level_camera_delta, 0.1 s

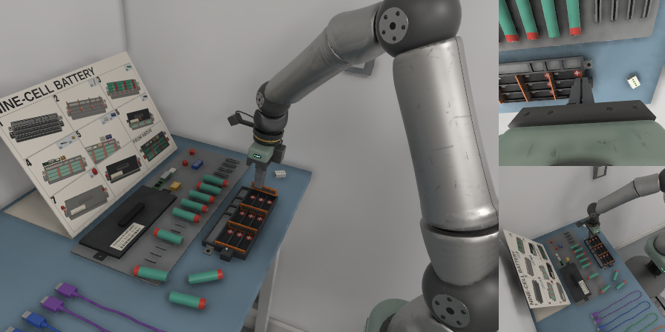R 65 532 757, -5 100 2, 37 0 93, 2. Camera 1379, 4 54 84, 100 -8 0

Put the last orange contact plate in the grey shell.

R499503501500500500498
